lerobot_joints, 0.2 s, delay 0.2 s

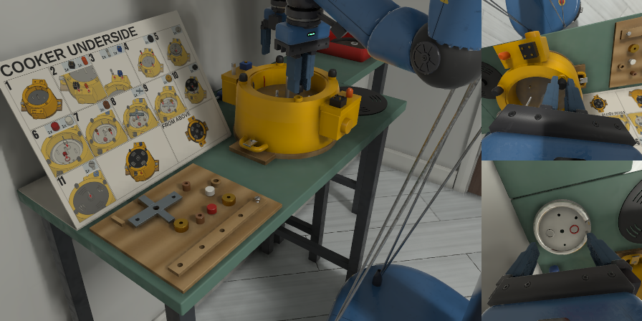R joints 14 22 64 0 -86 -92, 549 -335 74, 0 0 -100, -98 21 0, 94. L joints -33 -2 109 0 -108 0, 365 28 155, 0 0 -100, 54 84 0, 17. Torso joints 785. Base. Camera 88 840 520, 38 -75 -54, -89 -45 0
{"right_j1.pos": 14.3, "right_j2.pos": 22.0, "right_j3.pos": 63.6, "right_j4.pos": 0.1, "right_j5.pos": -85.7, "right_j6.pos": -92.2, "right_grip.pos": 100, "left_j1.pos": -33.4, "left_j2.pos": -1.5, "left_j3.pos": 109.2, "left_j4.pos": -0.1, "left_j5.pos": -107.6, "left_j6.pos": 0.4, "left_grip.pos": 18, "t1.pos": 784.9, "forward.pos": 0.0, "left.pos": 0.0, "turn_left.pos": 0.0}

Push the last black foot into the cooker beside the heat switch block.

{"right_j1.pos": 14.3, "right_j2.pos": 22.0, "right_j3.pos": 63.6, "right_j4.pos": 0.1, "right_j5.pos": -85.7, "right_j6.pos": -92.2, "right_grip.pos": 100, "left_j1.pos": -33.3, "left_j2.pos": -2.5, "left_j3.pos": 108.7, "left_j4.pos": 0.0, "left_j5.pos": -105.0, "left_j6.pos": 0.3, "left_grip.pos": 0, "t1.pos": 784.9, "forward.pos": 0.0, "left.pos": -0.1, "turn_left.pos": 0.0}
